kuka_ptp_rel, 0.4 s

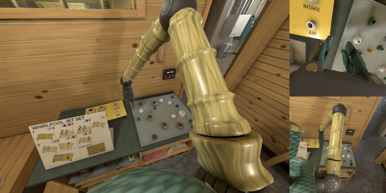R joints 131 9 18 102 -33 -36 39, 748 -130 158, 0 1 -100, -10 -100 -1, 42. Torso joints 716. Base. Head -22 40. Camera 129 -32 754, 71 -28 -64, -37 -93 0

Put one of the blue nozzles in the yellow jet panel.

PTP_REL {A1 2.23, A2 7.03, A3 -4.93, A4 3.01, A5 -3.15, A6 0.83, A7 -4.87}
